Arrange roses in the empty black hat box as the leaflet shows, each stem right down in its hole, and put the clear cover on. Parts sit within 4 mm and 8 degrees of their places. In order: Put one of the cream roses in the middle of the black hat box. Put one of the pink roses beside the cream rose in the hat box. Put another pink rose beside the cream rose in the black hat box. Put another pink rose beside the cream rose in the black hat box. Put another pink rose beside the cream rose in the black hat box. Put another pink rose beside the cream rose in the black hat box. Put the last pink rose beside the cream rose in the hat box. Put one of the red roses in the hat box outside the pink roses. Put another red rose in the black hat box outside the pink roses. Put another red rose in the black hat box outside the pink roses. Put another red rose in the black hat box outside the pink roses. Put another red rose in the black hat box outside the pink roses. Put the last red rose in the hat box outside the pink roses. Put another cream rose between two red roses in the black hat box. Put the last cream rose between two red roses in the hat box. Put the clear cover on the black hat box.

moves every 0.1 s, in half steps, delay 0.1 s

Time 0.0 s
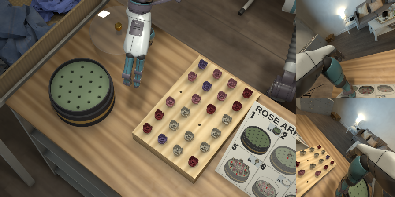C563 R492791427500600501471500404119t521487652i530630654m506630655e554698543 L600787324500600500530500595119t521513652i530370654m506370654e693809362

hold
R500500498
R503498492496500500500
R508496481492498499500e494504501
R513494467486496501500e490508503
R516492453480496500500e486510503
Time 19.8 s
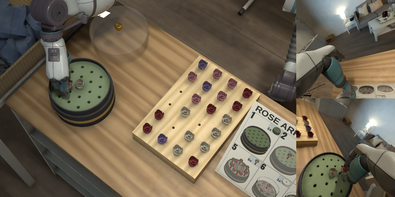C563 R430827430500600500499500400014t522533653i523582655m509555579e500812530 L600787324500600500530500595119t521513652i530370654m506370654e693809362

R502526502
R502508502
hold
hold
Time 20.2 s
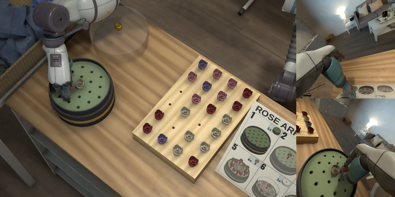C563 R430832431500600500499500400015t523533653i523581655m509556579e501815531 L600787324500600500530500595119t521513652i530370654m506370654e693809362

R500500500
Rt501505499i501495499
R500498500t499500500i500500501
Rt500499500i500501500
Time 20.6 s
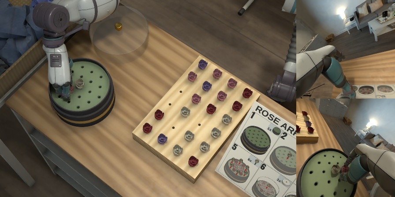C563 R430832431500600500499500400016t523533653i523583655m509556579e501815531 L600787324500600500530500595119t521513652i530370654m506370654e693809362

R500498500
Rt500499500i500500499
Rt500499500i500501500
Rt500495500i499505500m500500501
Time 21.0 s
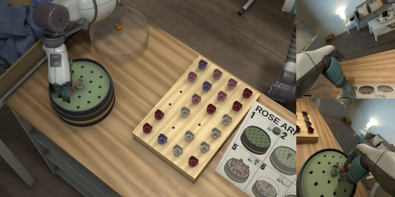C563 R430832431500600500499500400018t522531653i523584655m509556579e501814531 L600787324500600500530500595119t521513652i530370654m506370654e693809362

Rt500492500i499509500m500499506
Rt499494500m500498509e499490506
Rm500499509e499476514
Ri500501500m500500507e498462520
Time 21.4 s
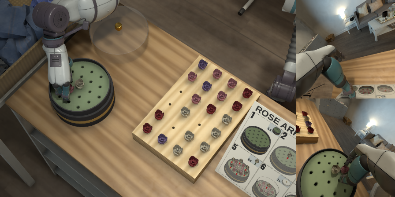C563 R430832430500600500499500400028t522524653i522592655m509554588e501812532 L600787324500600500530500595119t521513652i530370654m506370654e693809362

R500500502m500501505e498460520
Re500460520
R498500502e501464516
Re501464514
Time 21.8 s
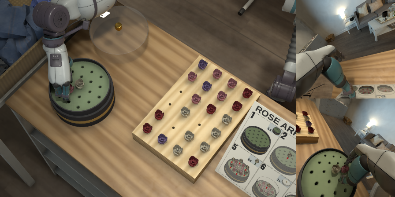C563 R430832431500600501499501400029t522524653i522592655m509555592e501804535 L600787324500600500530500595119t521513652i530370654m506370654e693809362

Re501474510
Re501478508
R500498500e501482508
R500500502e501488506
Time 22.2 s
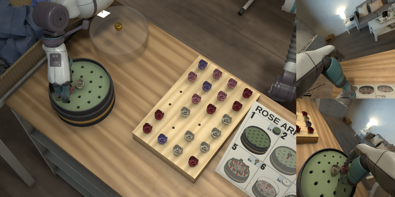C563 R430832430500600500499500400029t522524653i522592655m509555593e501799537 L600787324500600500530500595119t521513652i530370654m506370654e693809362

Re501492506
hold
hold
Re502494504
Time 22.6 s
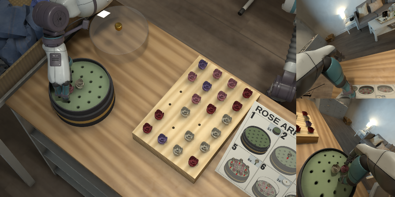C563 R430832431500600500499500400029t522524653i522592655m509555593e501798538 L600787324500600500530500595119t521513652i530370654m506370654e693809362

R498500502e500492504
Re500490504
hold
Re502494504
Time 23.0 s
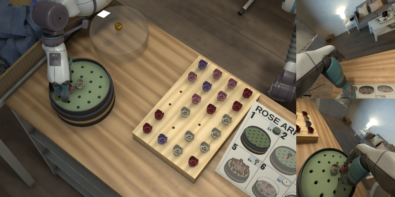C563 R430832431500600500499500400029t522524653i522592655m509555593e501796538 L600787324500600500530500595119t521513652i530370654m506370654e693809362

R500498500e500496504
Re500494502
hold
hold
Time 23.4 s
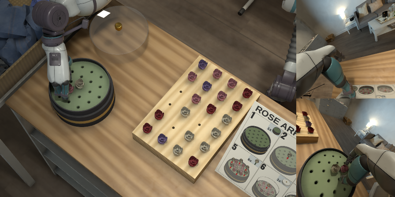C563 R430832431500600500499500400029t522524653i522592655m509555593e501795538 L600787324500600500530500595119t521513652i530370654m506370654e693809362

Re500498504
R500500502
R500500502e500500502
Re500500504
